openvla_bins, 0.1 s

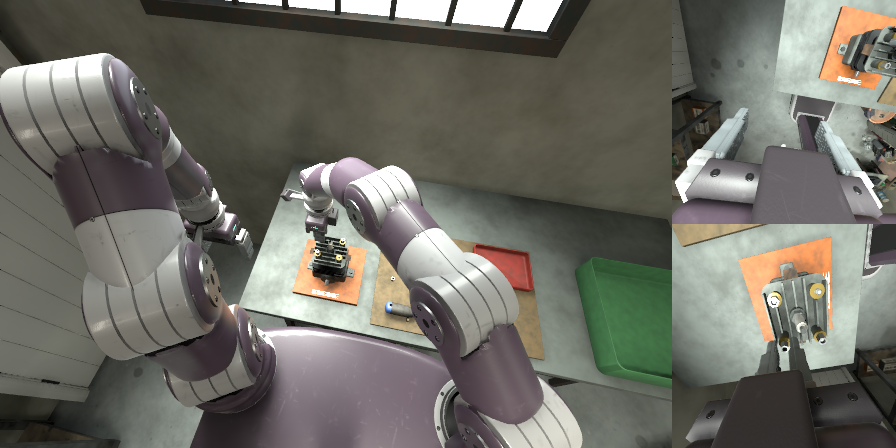R -42 28 871, 0 55 84, -22 82 -53, 17. L -250 58 719, 0 55 83, 98 17 -11, 94. Base. Camera 1722, 0 -55 -84

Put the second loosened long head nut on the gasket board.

128 128 128 128 108 98 0 128 128 128 128 128 128 255 128 128 128
